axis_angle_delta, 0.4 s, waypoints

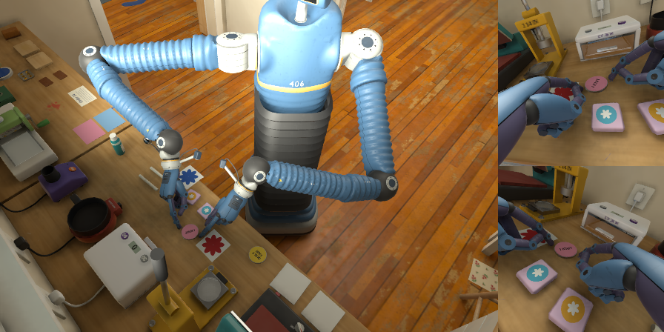R 576 -404 1, 25 40 -88, 89 -46 5, 0, tips 35 90 107, 30 119 141, 6 30 68, -9 29 62. L 615 -312 1, -11 -46 -88, -95 32 -5, 0, tips 34 -90 106, 30 -119 142, 6 -31 68, -9 -29 62. Camera 1165 -194 1008, -61 0 -80, 1 100 -1

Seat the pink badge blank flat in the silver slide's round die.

right position: 0.4 0.8 -0.1; rotation: 0.25 0.97 0.03 0.2; thumb: 0.0 0.0 0.0; index: -0.1 -0.2 0.1; middle: 0.0 0.0 0.0; ring: 0.0 0.0 0.0
left position: -0.3 -0.9 -0.1; rotation: 0.48 0.84 -0.24 0.3; thumb: 0.0 0.0 0.0; index: 0.0 0.1 0.0; middle: 0.0 0.0 0.0; ring: 0.0 0.0 0.0
